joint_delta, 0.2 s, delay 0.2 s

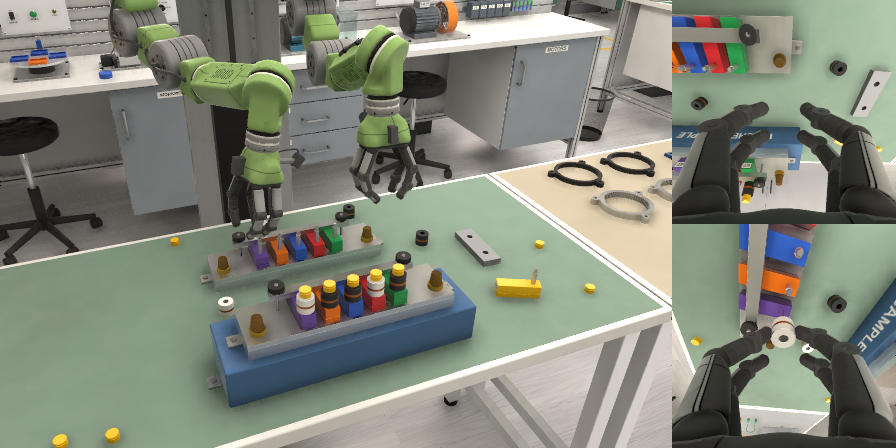R joints -31 -1 67 34 32 -126 48, 511 1 125, 9 -19 -98, 90 43 0, 22, tips 19 -19 146, 18 19 148, -18 27 147, -18 -27 146. L joints 7 -21 73 63 50 -135 -37, 501 253 165, 14 2 -99, -18 98 0, 34, tips 19 25 147, 18 -25 147, -18 -25 146, -18 25 147. Torso joints 768. Base. Camera 1433 -18 680, -84 16 -52, 19 98 0

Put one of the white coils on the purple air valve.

R502495502503499501497485t500505498i500493498m500500500r500500500 L500500500500500500500499t500500500i500500500m500500500r500499500
